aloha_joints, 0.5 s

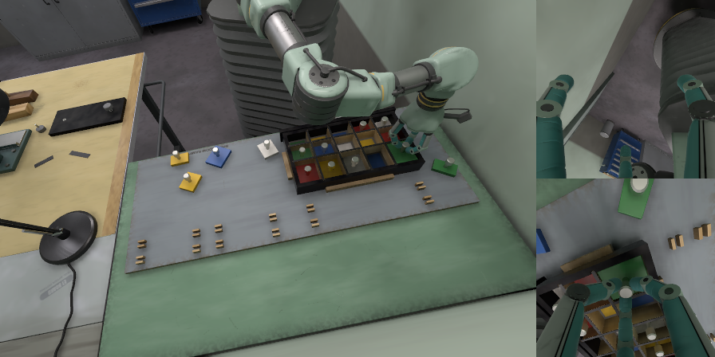R joints 75 55 -83 96 -133 104 -59, 502 -345 85, 0 -2 -100, -38 -92 2, 14, tips 0 -14 146, 13 7 147, -14 8 146. L joints 158 12 -131 131 -60 85 -41, 264 158 353, -12 39 -91, 4 -92 -39, 142, tips 0 82 147, 71 -41 147, -71 -41 147. Torso joints 384. Base. Camera 347 -878 679, -26 45 -85, 93 34 -11
[2.766, 0.215, -2.281, 2.291, -1.043, 1.488, -0.708, 1.00, 0.000, 0.082, 0.147, 0.071, -0.041, 0.147, -0.071, -0.041, 0.147, 1.305, 0.953, -1.444, 1.672, -2.328, 1.823, -1.035, 0.10, 0.000, -0.014, 0.146, 0.013, 0.007, 0.147, -0.014, 0.008, 0.146, 0.384, 0.000, 0.000, 0.000]

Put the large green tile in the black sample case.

[2.766, 0.215, -2.281, 2.291, -1.043, 1.488, -0.708, 1.00, 0.000, 0.082, 0.147, 0.071, -0.041, 0.147, -0.071, -0.041, 0.147, 1.275, 0.946, -1.444, 1.656, -2.333, 1.789, -1.027, 0.00, 0.000, -0.003, 0.140, -0.004, -0.002, 0.137, 0.002, -0.001, 0.137, 0.384, 0.000, 0.000, 0.000]
